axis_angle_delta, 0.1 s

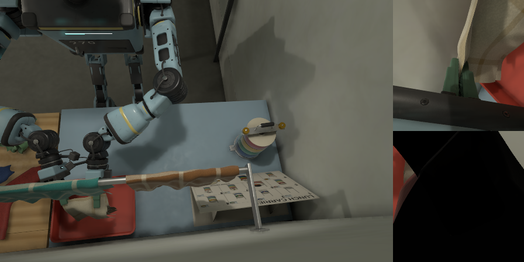R 716 -88 213, 90 24 -38, 39 -1 92, 2. L 734 15 203, 92 -6 -39, -40 -1 -92, 3. Base. Camera 832 252 1106, -35 13 -93, 9 99 10

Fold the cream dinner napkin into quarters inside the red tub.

right position: 2.3 -0.1 -0.7; rotation: 0.08 1.00 0.00 1.0; gripper: 0.0
left position: 2.2 -0.1 -0.8; rotation: 0.08 1.00 0.00 1.0; gripper: 0.0
base: 0.0 0.0 0.0
